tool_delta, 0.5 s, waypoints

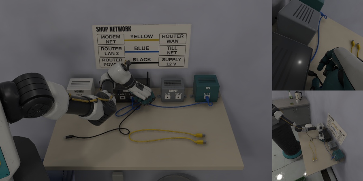R 19 965 1226, 3 99 13, 98 0 -21, 9, tips 18 30 108, 18 64 108, 7 44 74, -10 41 63, -21 40 57. Base. Camera 994, -1 59 81, 100 2 0

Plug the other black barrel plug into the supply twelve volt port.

R480506473503515500501t500500498i500500501m500500501r500500503l500500502 B500500500
